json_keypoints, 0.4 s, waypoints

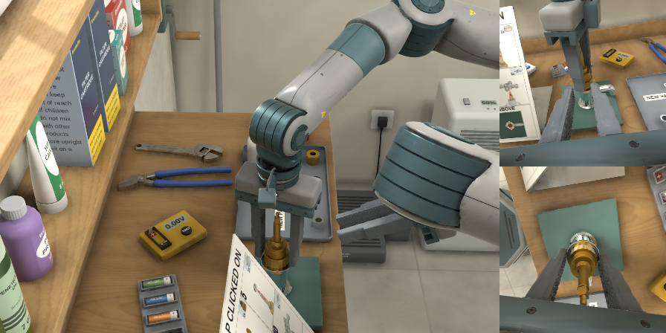R 675 62 948, 0 0 -100, 98 -18 0, 50. L 566 45 1010, 90 14 -42, 16 -99 0, 26. Base. Camera 554 853 1775, 16 -76 -62, -98 -20 -1
{"right": {"points": [675.7, 62.0, 1068.4, 641.0, 68.0, 948.4, 709.8, 55.7, 948.3]}, "left": {"points": [458.1, 28.0, 1060.8, 569.2, 22.0, 1010.3, 562.0, 67.7, 1010.1]}, "base": [0.0, 0.0, 0.000]}

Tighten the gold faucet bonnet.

{"right": {"points": [676.0, 62.0, 1067.8, 650.7, 37.1, 947.9, 700.8, 86.0, 947.6]}, "left": {"points": [458.3, 27.7, 1060.6, 569.4, 21.8, 1010.1, 562.2, 67.5, 1009.9]}, "base": [0.0, 0.2, 0.000]}
